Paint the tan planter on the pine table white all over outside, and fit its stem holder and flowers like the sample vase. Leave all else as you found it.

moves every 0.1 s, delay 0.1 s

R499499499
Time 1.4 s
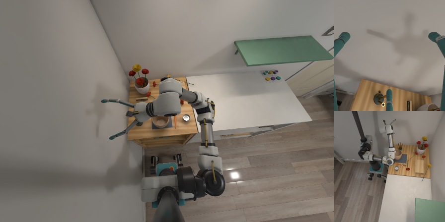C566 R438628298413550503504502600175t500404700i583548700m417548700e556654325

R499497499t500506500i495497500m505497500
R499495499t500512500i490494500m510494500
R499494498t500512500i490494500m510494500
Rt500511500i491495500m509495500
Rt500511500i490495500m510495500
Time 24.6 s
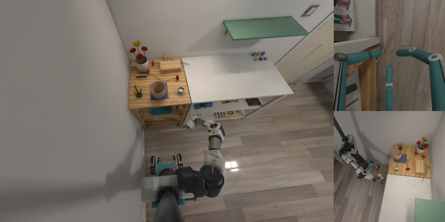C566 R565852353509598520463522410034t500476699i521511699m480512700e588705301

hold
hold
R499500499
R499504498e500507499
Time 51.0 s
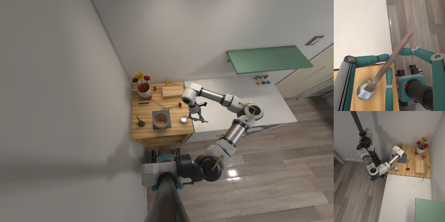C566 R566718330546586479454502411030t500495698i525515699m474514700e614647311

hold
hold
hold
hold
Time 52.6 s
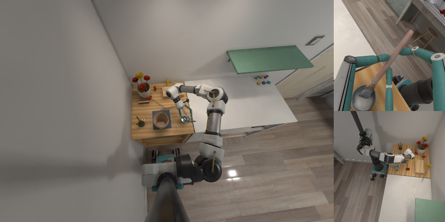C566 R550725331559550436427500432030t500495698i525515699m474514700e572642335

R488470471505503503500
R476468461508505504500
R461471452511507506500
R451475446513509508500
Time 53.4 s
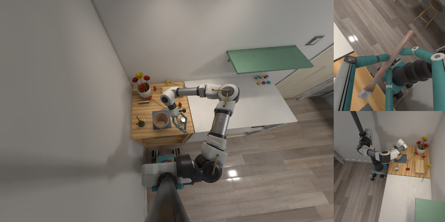C566 R529711305543570443418504443030t500495698i525515699m474514700e578626330

R450490463509508507500
R458494473506506505500
R470499486503505504500
R480504496
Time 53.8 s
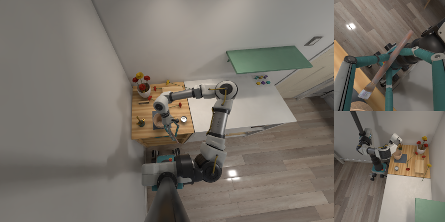C565 R511709292531580449413503451030t500495698i525515699m474514700e572621330

R490505501
hold
R498500500
hold
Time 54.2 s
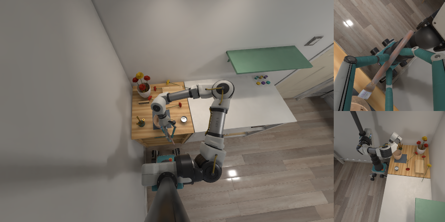C566 R506710292528581449411502453030t500495698i525515699m474514700e569621331

hold
R496499504501499501500
R494499509502498502500
R494501508
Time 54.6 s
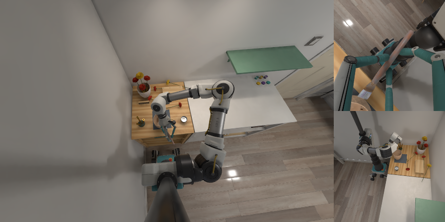C565 R505710292528581449412501453030t500495698i525515699m474514700e569621331

R497505504502499501500
R499513499503500501500
R500521497504500501500
R500527496505500502500
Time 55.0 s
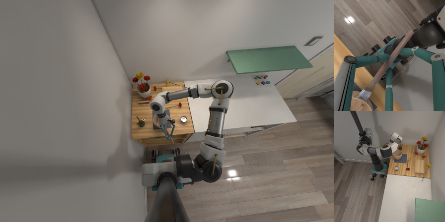C566 R504712294527583452412501452030t500495698i525515699m474514700e568622332

R500530497505500502500
R500532498505500503500
R499533500506500503500
R498534500506500503500
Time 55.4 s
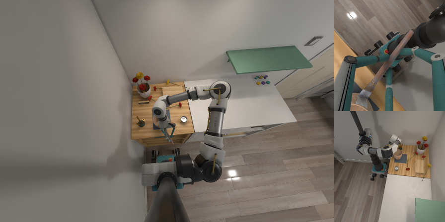C565 R504723294525586456412501452030t500495698i525515699m474514700e568625333

R498534502506500502500
R497534503506500502500
R496534505506500502500
R496533505506500503500
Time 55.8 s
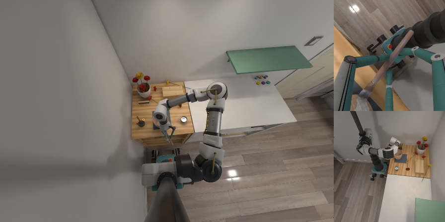C565 R504735295523590462412502452030t500495698i525515699m474514700e566630335

R496530506505500503500
R497524504504500502500
R499516504503499501500
R507508505502493501500
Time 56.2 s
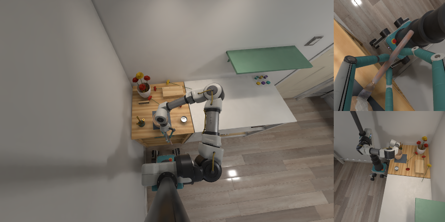C566 R503746298520592467412502452030t500495698i525515699m474514700e563634336

R516503509501487501500e506496497
R522500512501482500500e511495497
R523499514501481500500e509494496
R518498513501483500500
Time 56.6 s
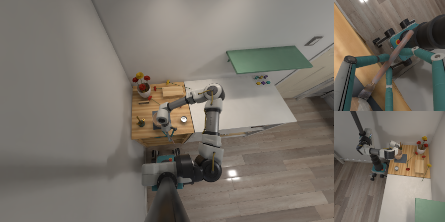C566 R507748301523593471419502442030t500495698i525515699m474514700e565634336

R513497512500487499500
R507490507499492498500
R504482502498496497500
R501473498497499497500
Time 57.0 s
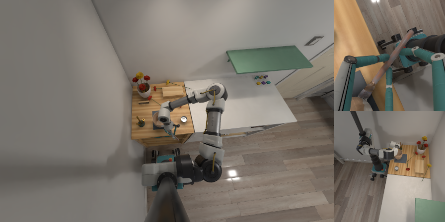C565 R513747305528593476430503429030t500495698i525515699m474514700e567632335

R501468496496500496500
R501465496496500496500
R500464497496500496500
R499463499495500496500
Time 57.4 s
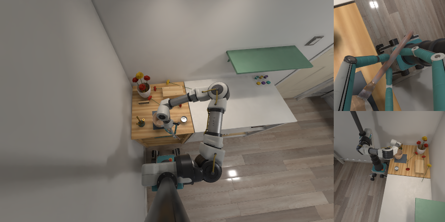C565 R514737305532591472431502428030t500495698i525515699m474514700e568627334

R498462499495500496500
R498461501495500495500
R496460502495500495500
R495460503495500495500
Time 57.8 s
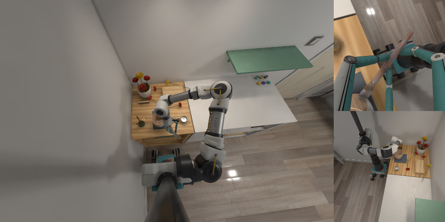C566 R514724304536587467431502428030t500495698i525515699m474514700e568622332

R494461504495500495500
R494462505495500495500
R494463504495500495500
R497465501495500496500e496487495
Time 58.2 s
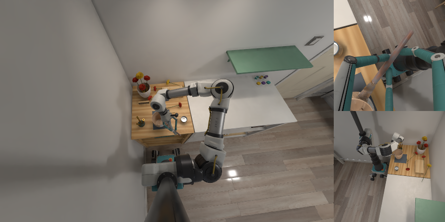C566 R513711306541583462431501428030t500495698i525515699m474514700e566617330

R499469498496500497500
R501479497
hold
hold
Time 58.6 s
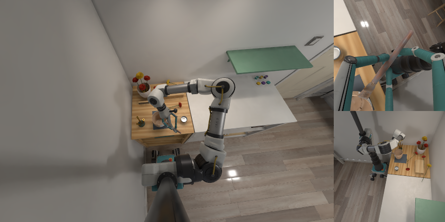C565 R513700306544579458431500428030t500495698i525515699m474514700e565613329

R499499499500500499500
hold
hold
R513505505498501498500
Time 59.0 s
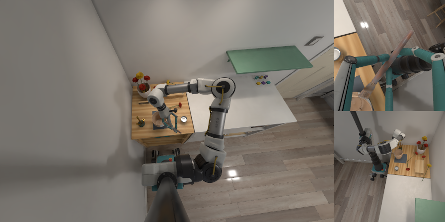C566 R513699306545579458431501428030t500495698i525515699m474514700e565613328

R528511511495503497500
R545518520492505494500
R553521525489506492500
R556523529488507491500
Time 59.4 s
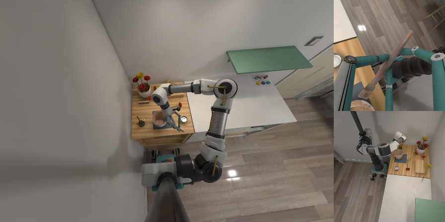C565 R522702309546575453429500430030t500495698i525515699m474514700e571617329

R556525531487507490500
R553529533487507490500
R548534533488506490500
R533537531491504492500e493531511
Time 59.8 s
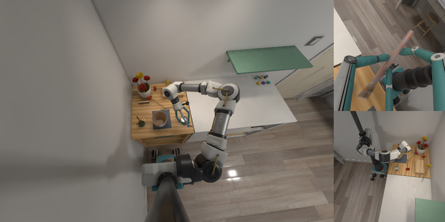C566 R541710319548562438422497437030t500495698i525515699m474514700e579628330

R517538526495502494500
R502533520
R495527514
R495514507
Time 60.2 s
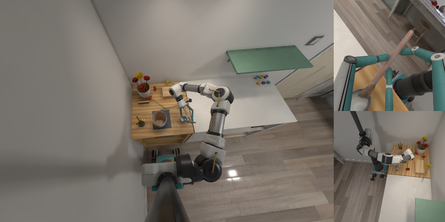C566 R549723328550552430419497441030t500495698i525515699m474514700e575638334

R498501499
R501486492501499501500
R500476486502498502500
R495470480504494505500
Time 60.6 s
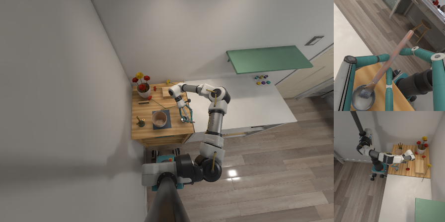C566 R549725329550552431420498440030t500495698i525515699m474514700e574640334

R488468474507489508500
R478468471510483513500
R470471471513478515500
R464476474514476516500
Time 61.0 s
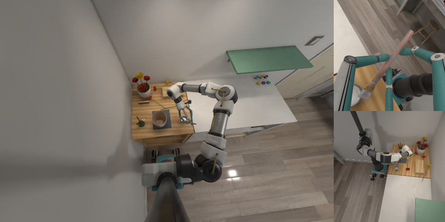C566 R546716323553561441428496431030t500495698i525515699m474514700e579630330

R461481478514475514500
R461485484512479512500
R464489489509483509500
R469495494506490506500
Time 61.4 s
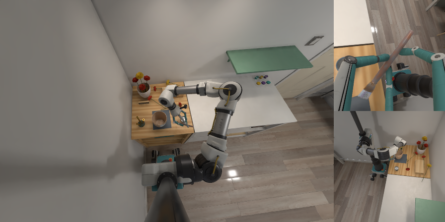C565 R534710317554578469451498413030t500495698i525515699m474514700e576619328

R476501499503494503500
R484503501
hold
hold
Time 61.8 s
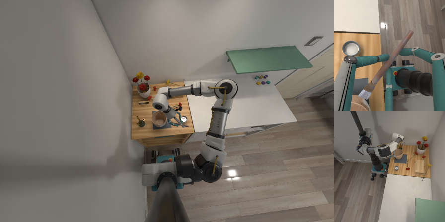C565 R525710317552582478460501408030t500495698i525515699m474514700e570617329

hold
hold
hold
R494499501
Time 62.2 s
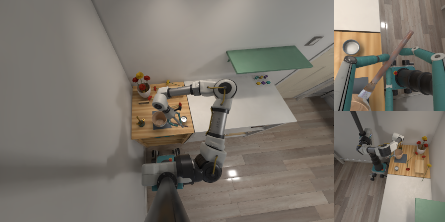C565 R524710317552583478460501408030t500495698i525515699m474514700e569617329

R490500503
R489502503500499501500
R493505502501499501500e497500501
R498512499502500502500
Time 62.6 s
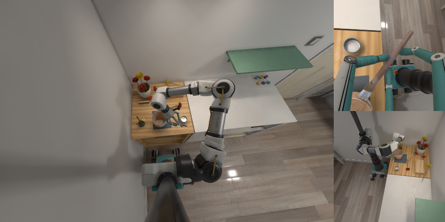C566 R522710318552583478460500408030t500495698i525515699m474514700e567618330

R501520498502500503500
R502527497502500505500
R502530498503500505500
R500532498503500505500
